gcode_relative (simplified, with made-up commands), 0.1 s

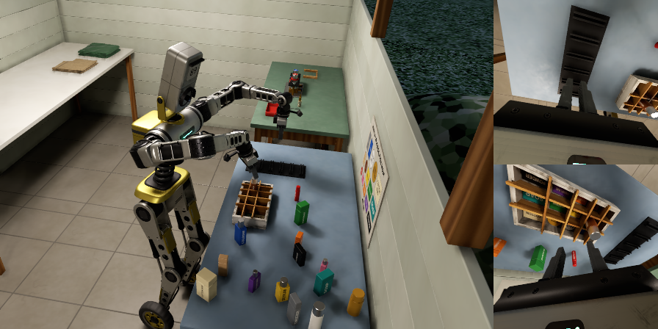R 392 88 190, 22 26 -94, -76 64 0, 41. L 389 460 195, 0 0 -100, 25 -97 0, 13. Base. Camera 924 -1293 1189, -32 78 -54, 91 41 5

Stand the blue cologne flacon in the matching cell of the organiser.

T1 G91 G1 X5.7 Y-26.6 Z0.2 A0.0 B0.0 C-4.1 S41.3
